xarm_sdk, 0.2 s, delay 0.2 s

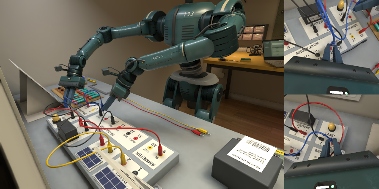R 665 -219 95, 55 30 -78, 49 -87 1, 12. L 569 -34 96, 50 -41 -76, -64 -77 0, 10. Base. Camera 860 531 397, -61 -69 -39, -73 68 -7
right.set_servo_cartesian([665.2, -218.7, 95.1, 179.1, -39.1, 30.1])
right.set_gripper_position(94)
left.set_servo_cartesian([568.7, -34.2, 95.7, -179.9, -40.4, -39.9])
left.set_gripper_position(76)
base.move(0.0, 0.0, 0.0)

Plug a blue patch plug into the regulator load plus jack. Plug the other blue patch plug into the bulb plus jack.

right.set_servo_cartesian([665.5, -219.0, 83.2, 179.0, -39.1, 30.1])
right.set_gripper_position(0)
left.set_servo_cartesian([569.1, -34.4, 84.1, -179.8, -40.3, -39.9])
left.set_gripper_position(2)
